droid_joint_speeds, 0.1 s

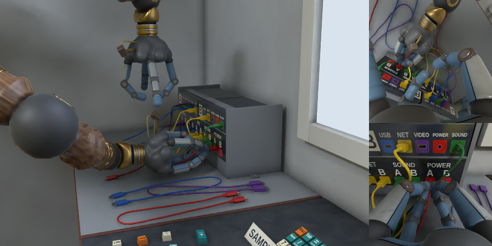R joints 32 57 -118 93 -40 -74 -113, 815 -20 865, 100 5 -6, -1 -71 -71, 0, tips 0 -11 178, 9 0 178, 0 9 178, -10 0 178. L joints -65 103 104 96 -102 -74 -32, 676 27 1019, 0 0 -100, -100 8 0, 21, tips 0 20 163, 146 0 158, 0 -20 163, -146 0 157. Torso joints 336. Base. Camera 459 -1057 1209, 27 93 -23, 96 -29 -3

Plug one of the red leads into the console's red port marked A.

[0.05, -0.01, -0.05, 0.10, -0.03, -0.06, -0.03, 1.00, 0.000, -0.033, 0.015, 0.047, -0.004, 0.025, -0.004, 0.044, 0.035, -0.049, -0.001, 0.029, -0.02, 0.01, -0.01, 0.03, 0.00, 0.01, -0.01, 0.89, 0.000, 0.000, 0.000, 0.000, 0.000, 0.000, 0.000, 0.000, 0.000, 0.000, 0.000, 0.000, 0.000, 0.000, 0.000, 0.00]
